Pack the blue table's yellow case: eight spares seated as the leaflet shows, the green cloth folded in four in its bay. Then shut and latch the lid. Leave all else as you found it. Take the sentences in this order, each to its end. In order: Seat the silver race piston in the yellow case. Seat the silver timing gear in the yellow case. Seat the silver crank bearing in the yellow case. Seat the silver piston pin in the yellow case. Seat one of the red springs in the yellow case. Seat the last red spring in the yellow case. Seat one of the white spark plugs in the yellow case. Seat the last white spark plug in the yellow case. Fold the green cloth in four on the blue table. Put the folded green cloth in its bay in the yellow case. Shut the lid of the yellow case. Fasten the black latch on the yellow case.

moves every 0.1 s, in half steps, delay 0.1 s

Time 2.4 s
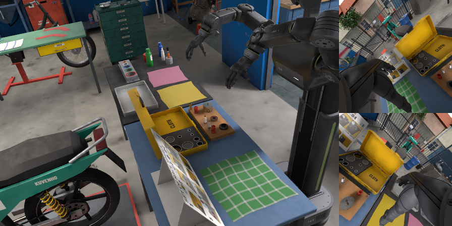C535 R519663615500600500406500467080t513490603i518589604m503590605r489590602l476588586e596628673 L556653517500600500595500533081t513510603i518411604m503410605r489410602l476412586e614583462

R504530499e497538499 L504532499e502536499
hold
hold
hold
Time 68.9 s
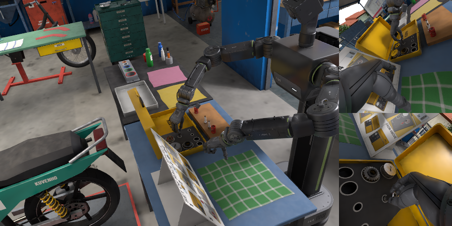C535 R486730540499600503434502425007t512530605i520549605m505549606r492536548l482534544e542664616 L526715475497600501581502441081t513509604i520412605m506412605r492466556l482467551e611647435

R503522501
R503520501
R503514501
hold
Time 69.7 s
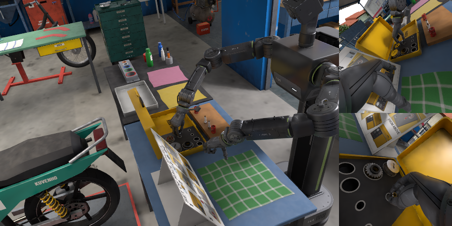C535 R486735541499600503434501425007t513530604i520550605m505549605r492536548l482534544e543666615 L526715475497600501581502441081t513509604i520412605m506412605r492466556l482467551e611647435

Rt499500500i500499500m500500501
Rt499499500i500501500m500501500
Rt499498500i500502500m500502500
Rt500498500i500503499m500502499
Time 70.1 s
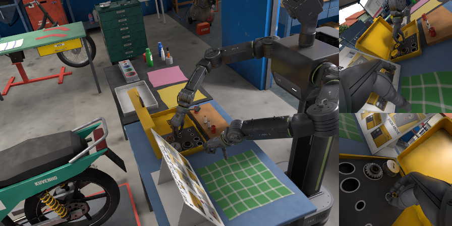C535 R486735541499600503434501425009t512528605i520550605m505550606r492536548l482534544e543666615 L526715475497600501581502441081t513509604i520412605m506412605r492466556l482467551e611647435

Rt500497500i500503500m500503500
Rt500493500i500507500m500507500r500499502l500500501
Ri500505501r500499504
Ri500504500r500500503l501499505
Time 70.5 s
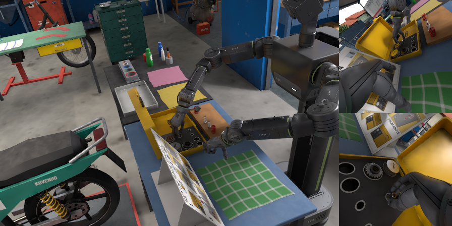C535 R486735541499600503434501425019t512524605i520556605m505555606r492535549l482534545e543666615 L526715475497600501581502441081t513509604i520412605m506412605r492466556l482467551e611647435

Rr500500503
hold
Rr500500502
R504490499l500500501
R504476501r500500501
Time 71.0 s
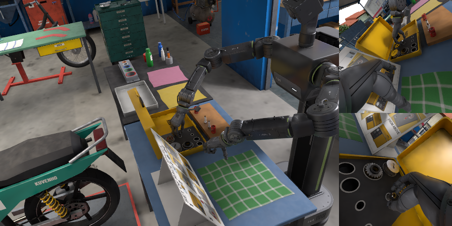C535 R486735541499600503434501425025t512521605i520558605m505558606r492535553l482533549e543666615 L526715475497600501581502441081t513509604i520412605m506412605r492466556l482467551e611647435

R506452506
R510426516r500499501
R522416539500502500500t501495500i500505500m500505500e508456552
R537428570500504500500e520460580
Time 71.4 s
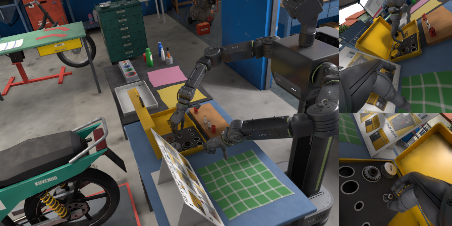C535 R486729541499600503434501425025t512521605i520558605m505558606r492535554l482533550e543664617 L526715475497600501581502441081t513509604i520412605m506412605r492466556l482467551e611647435

R551454596497508499500t500495500i500505500e534468602
R559478613497508499500r500500501
R564496622497510499500t500499500
R567504623499508498500
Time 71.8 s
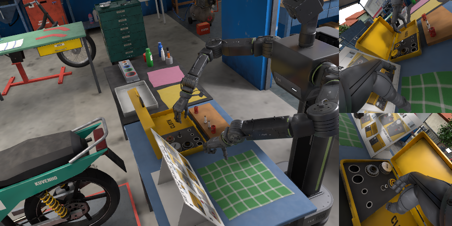C535 R493719554499600502431500427035t513515605i520563605m505563606r492534555l482533550e547658633 L526715475497600501581502441081t513509604i520412605m506412605r492466556l482467551e611647435

R567508623499508498500
R567508623499508498500
R564508620497508499500
R562508614497508499500
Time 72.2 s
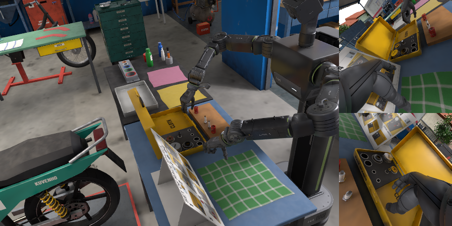C535 R503720573499600501428500430035t513515605i520564605m505563606r492534556l482533550e559657651 L526715475497600501581502441081t513509604i520412605m506412605r492466556l482467551e611647435

R552512594499508498500
R539518567
R524520538
hold
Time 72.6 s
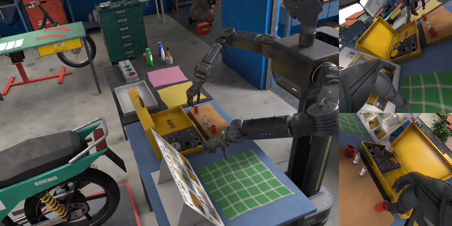C535 R511722590499600500425499434035t513515605i520564605m505563606r492534556l482533550e572657663 L526715475497600501581502441081t513509604i520412605m506412605r492466556l482467551e611647435

R504506505
hold
R503500501
hold
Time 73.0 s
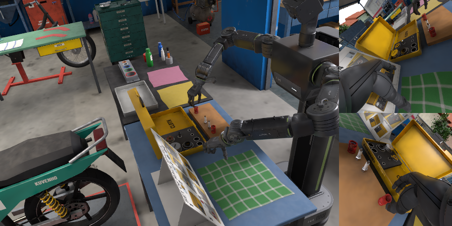C535 R512724592500600500425500434035t513515605i520564605m505563606r492534556l482533550e574657664 L526715475497600501581502441081t513509604i520412605m506412605r492466556l482467551e611647435

hold
hold
hold
R503498497
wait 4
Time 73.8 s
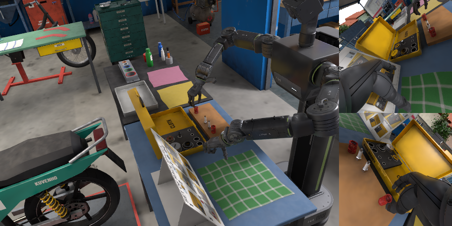C535 R512724592500600500425500434035t513515605i520564605m505563606r492534556l482533550e574657664 L526715475497600501581502441081t513509604i520412605m506412605r492466556l482467551e611647435

R500514500
R500528500497500499500
R500540500
R500540500
R502528499
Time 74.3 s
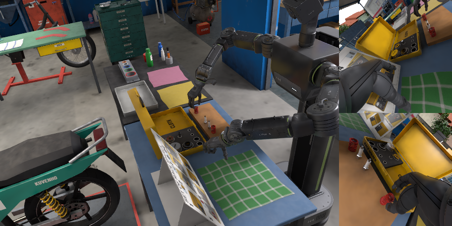C535 R512727592500600500425500434035t513515605i520564605m505563606r492534556l482533550e573658663 L526715475497600501581502441081t513509604i520412605m506412605r492466556l482467551e611647435

R502514499
hold
hold
hold
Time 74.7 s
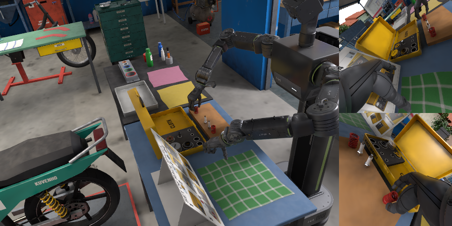C535 R512731592500600499425500434035t513515605i520564605m505563606r492534556l482533550e572659662 L526715475497600501581502441081t513509604i520412605m506412605r492466556l482467551e611647435

Rt500506500i500495500m500494500
hold
Rm500494499
Rt500505500i500495500m500494499
Rt500504500i500495500m500494500
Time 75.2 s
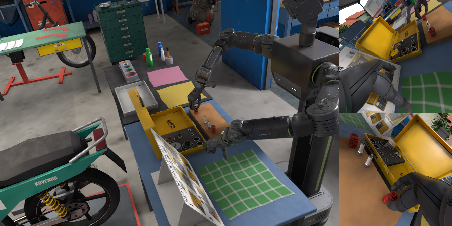C535 R512731592500600499425500434024t513521605i520559605m505557605r492534556l482533550e572659662 L526715475497600501581502441081t513509604i520412605m506412605r492466556l482467551e611647435

Rt500505500i500495500
Rt500499500i500495500m500501500
Ri500495500
Rt500502499i500499500m500499499
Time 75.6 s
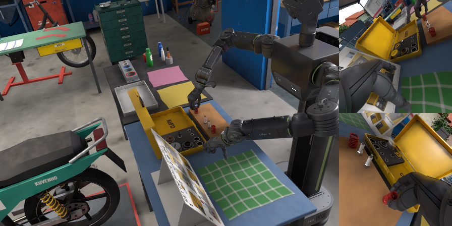C535 R512731591500600499425500434020t513522605i520554605m505555606r492534556l482533550e572659662 L526715475497600501581502441081t513509604i520412605m506412605r492466556l482467551e611647435

Rt500509498i499499499m500495499r500500499
Rt501511498m500494499r500500497l500500498
Rt501508498m500496499
Rt501508498i499497499m500495498
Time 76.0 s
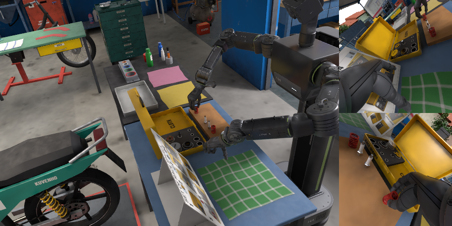C535 R512731592500600499425500434018t513523605i520554605m505554606r492534554l482533549e572659662 L526715475497600501581502441081t513509604i520412605m506412605r492466556l482467551e611647435

Rr500500498l500500498
Rt500508498r500500498
Rr500500498l500500498
Rt499508498r500500498l500501498
hold
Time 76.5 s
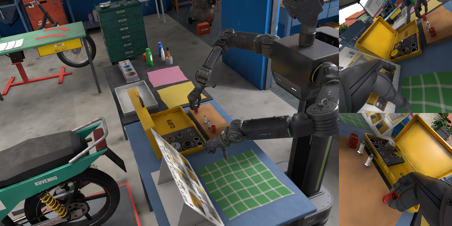C535 R512731592500600499425500434018t513523604i519554605m505554605r492534551l482533546e572659662 L526715475497600501581502441081t513509604i520412605m506412605r492466556l482467551e611647435

R502496499r500501498
R503484497t500509498m500494498l500501499
R502470489
R502460463r499501499
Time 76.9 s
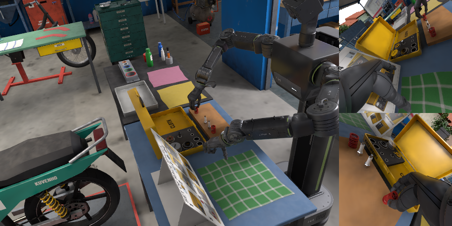C535 R512731591500600499425500434018t513523604i519553605m505554606r492535549l482534545e572659662 L526715475497600501581502441081t513509604i520412605m506412605r492466556l482467551e611647435

R499458432l500500499e463494473
R499468401i500496499r500501499e440500451
R498480382e425502433
R499488371t500510498
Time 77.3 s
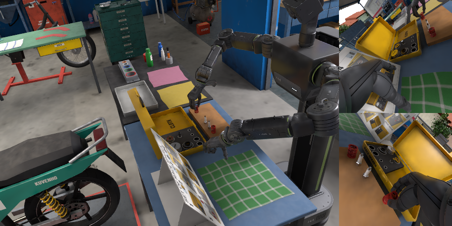C535 R512725583500600499425500434018t513523604i520553605m505554606r491536548l481535544e568658659 L526715475497600500581502441081t513509604i520412605m506412605r492466556l482467551e611647435

R499492367r500500499
R501494364m500493497
R501494364
R501494364e435512389
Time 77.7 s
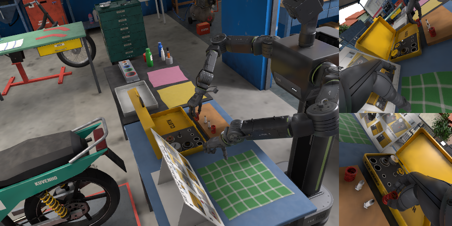C535 R511724562501600500425500434017t513523605i520553605m505554606r492536547l481535543e555660646 L526715475497600500581502441081t513509604i520412605m506412605r492466556l482467551e611647435

R499494367
R500496368
R500496373
R500506387
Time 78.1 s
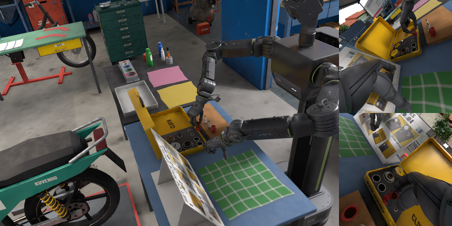C535 R511723540501600500425500434017t513523605i520553605m506554605r492536547l481535543e546662628 L526715475497600501581502441081t513509604i520412605m506412605r492466556l482467551e611647435

R501516408
R502530440e490518436
R501536468
R502528489
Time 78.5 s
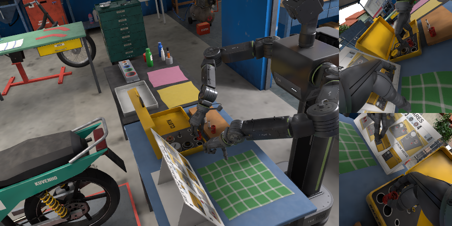C535 R511725524501600500425500434017t513523605i520553605m506554605r492536547l481535543e542665612 L526715475497600501581502441081t513509604i520412605m506412605r492466556l482467551e611647435

hold
hold
hold
hold
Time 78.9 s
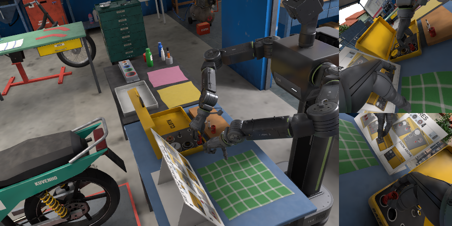C535 R511729522500600499425500434017t513523605i520553605m506554605r492536547l481535543e542666610 L526715475497600501581502441081t513509604i520412605m506412605r492466556l482467551e611647435

R501498502
hold
R499498504
hold
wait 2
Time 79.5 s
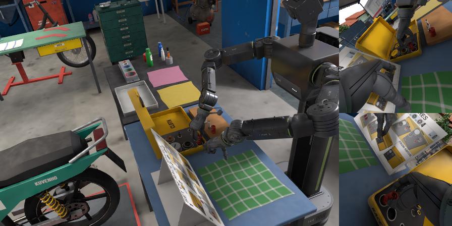C535 R510729522500600499425500434017t513523605i520553605m506554605r492536547l481535543e542666611 L526715475497600501581502441081t513509604i520412605m506412605r492466556l482467551e611647435

hold
R503500501503500501500
R504502499
R506502498t501510497i500498499l500500499
R506502498503500501500
hold
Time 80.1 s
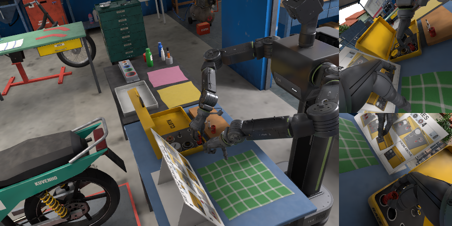C535 R511729522500600500425500434017t513523605i520553605m506554605r492536547l481535543e542666610 L526715475497600501581502441081t513509604i520412605m506412605r492466556l482467551e611647435

R503502501503500501500
R503506501
R503512501
R503516501
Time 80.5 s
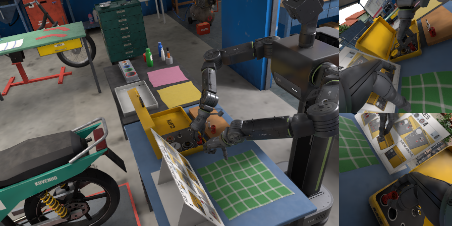C535 R511730522499600502425501434017t513523604i520553605m506554605r492536547l481535542e542666609 L526715475497600501581502441081t513509604i520412605m506412605r492466556l482467551e611647435

R503518501
R503518501
R503516501
R501512502
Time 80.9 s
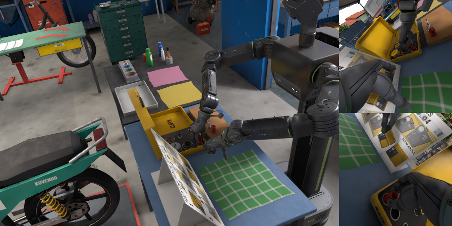C535 R511733522499600502425501434017t513523604i520553605m506554605r492536547l481535542e542668609 L526715475497600501581502441081t513509604i520412605m506412605r492466556l482467551e611647435

hold
hold
hold
hold
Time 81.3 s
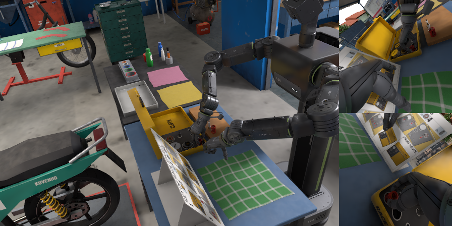C535 R511735522499600502425501434017t513523604i520553605m506554605r492536547l481535542e542669609 L526715475497600501581502441081t513509604i520412605m506412605r492466556l482467551e611647435

Rt500505499i500499500m500496499
Rt499500500i500499500m500499500
Rt500499500i500501500m500501500
Rt500499500i500502500m500502500
Rt500498500i500503500m500503500
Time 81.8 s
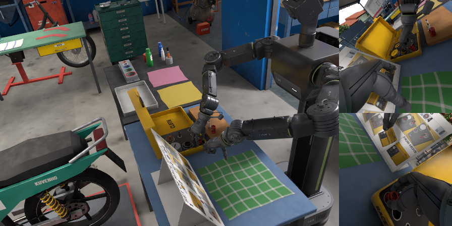C535 R511735522499600502425501434020t513522605i521554605m506555606r492536547l481535542e542669609 L526715475497600501581502441081t513509604i520412605m506412605r492466556l482467551e611647435

Rt500497500i500503500m500503500
Rt500495499i500506500m500506499r500500502l500499503
Rt500496500r500499503
Rm500504500r500498506l501499505
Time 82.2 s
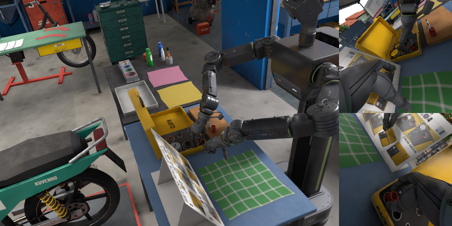C535 R511734522499600502425501434028t513518604i521559605m506560605r492536548l481534544e542669609 L526715475497600501581502441081t513509604i520412605m506412605r492466556l482467551e611647435

Ri499502500l501499503
R503490501r500500503
R505476502r500500502l500500501
R513456512t500499500i500502501m500501500r500500502l500500501
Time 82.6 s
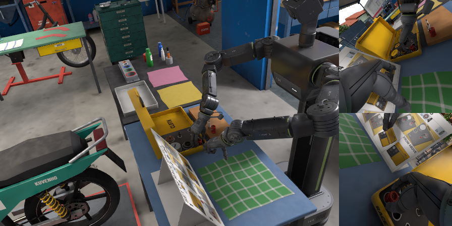C535 R511734522499600502425501434033t513516605i520562605m506562605r492534553l482533547e542669609 L526715475497600501581502441081t513509604i520412605m506412605r492466556l482467551e611647435

R530438530
R550436552l500500501e506464564
R573448574497500499500r500500501l500500501e514470582
R586466586l500500501
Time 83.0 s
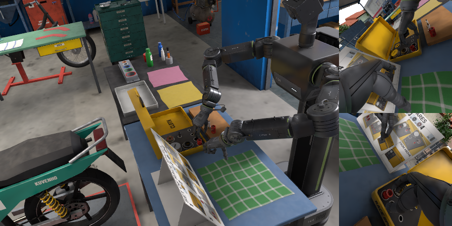C535 R516725527499600502425500434035t513516605i520564606m506563605r492534555l482533549e542665614 L526715475497600501581502441081t513509604i520412605m506412605r492466556l482467551e611647435

R589478589
R576492577l501500501
R556506557
R533514533
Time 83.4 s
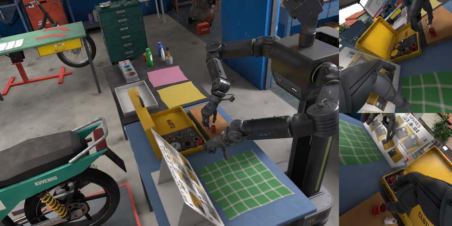C535 R528722540499600500425499434035t513516605i520564606m506563605r492534556l482533550e546663629 L526715475497600501581502441081t513509604i520412605m506412605r492466556l482467551e611647435

R517512517
hold
hold
hold
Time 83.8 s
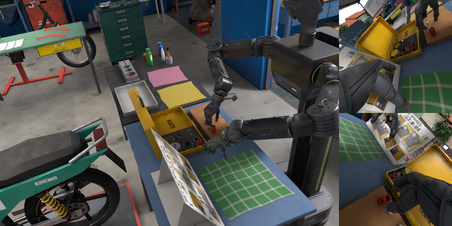C535 R531724543500600501425500434035t513516605i520564606m506563605r492534556l482533550e548664633 L526715475497600501581502441081t513509604i520412605m506412605r492466556l482467551e611647435

hold
hold
hold
R502500499
R504500499
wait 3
R500514500497500499500
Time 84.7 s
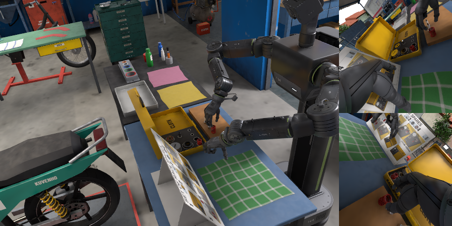C535 R532724543500600501425500434035t513516605i520564606m506563605r492534556l482533550e548664633 L526715475497600501581502441081t513509604i520412605m506412605r492466556l482467551e611647435

R500528500
R500540500
R500540500
R503530501
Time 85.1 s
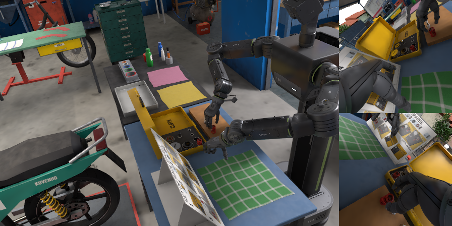C535 R531727543500600500425500434035t513516605i520564606m506563605r492534556l482533550e548666633 L526715475497600501581502441081t513509604i520412605m506412605r492466556l482467551e611647435

Re498502494
hold
R502500499
hold
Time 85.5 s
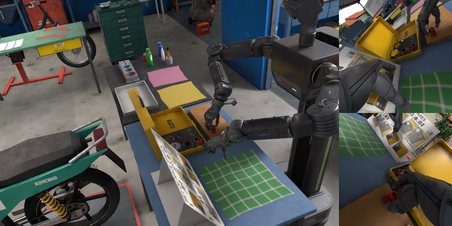C535 R531731543500600500425500434035t513516605i520564606m506563605r492534556l482533550e549667632 L526715475497600501581502441081t513509604i520412605m506412605r492466556l482467551e611647435

Rt500503500i500496500m500497500
Rt500506500i500494500m500494500
Ri500493500
Rt500505500i500493500m500494500
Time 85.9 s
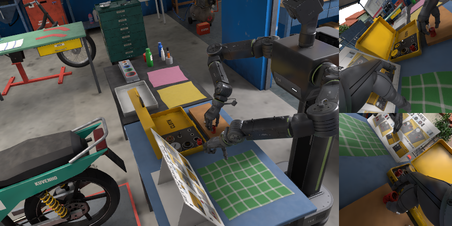C535 R531731543500600500425500434028t513519605i520559606m506560606r492534556l482533550e548667632 L526715475497600501581502441081t513509604i520412605m506412605r492466556l482467551e611647435

Rt500505500i500493500m500494500
Rt500505500i500493500m500494500
Rt499500500i500493500m500497500
Rt500503499i500497499m499498499
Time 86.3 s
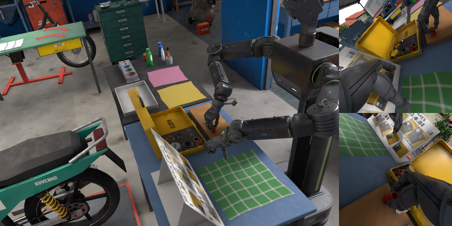C535 R531731543500600500425500434019t513522605i520552606m506554606r492534556l482533550e548667632 L526715475497600501581502441081t513509604i520412605m506412605r492466556l482467551e611647435

Rt500509497i499496498m499496498r500500498l500500499
Rt501513497l500500498
Rt501511497r500500497
Rt501511497i499495498m500495498l501500498
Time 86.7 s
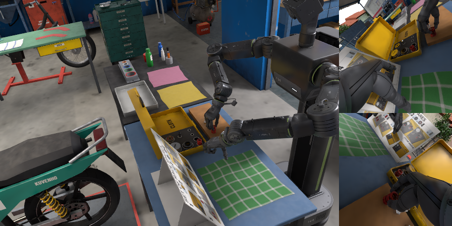C535 R531731543500600500425500434017t513523604i520552606m505554606r492534554l482533549e548667632 L526715475497600501581502441081t513509604i520412605m506412605r492466556l482467551e611647435

Ri499494498r500500498l501500498
Rt501510498m500494498r500500498
hold
Rr500500498l500500498
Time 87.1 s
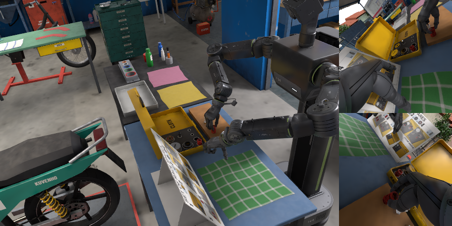C535 R531731543500600500425500434017t513523604i520552605m505554605r492534552l483533547e548667632 L526715475497600501581502441081t513509604i520412605m506412605r492466556l482467551e611647435

hold
R500490500
R497478499m500495498r500500498l500500498
R482464491
